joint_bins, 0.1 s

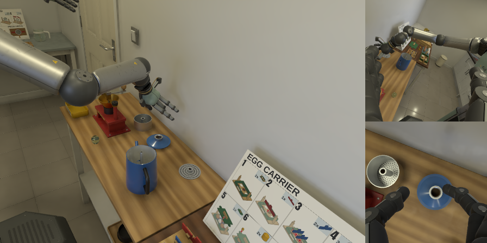R joints 52 36 -58 74 -52 -31 167, 706 -211 175, 47 17 -87, 38 -92 3, 49, tips 0 -34 145, 23 102 129, 0 32 147, -23 103 129. L joints 94 85 -93 110 -15 63 -167, 476 224 590, 1 -99 -12, -90 -6 43, 126, tips 0 76 145, 23 -74 147, 0 -74 147, -23 -74 147. Torso joints 917. Base. Camera 129 -1066 773, 56 64 -54, 78 -62 7

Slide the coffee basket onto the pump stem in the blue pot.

123 114 137 121 133 115 122 98 128 128 128 128 128 128 128 128 128 128 128 128 128 128 128 128 128 128 128 255 128 128 128 128 128 128 128 128 128 128 128 128 128 128 128 128
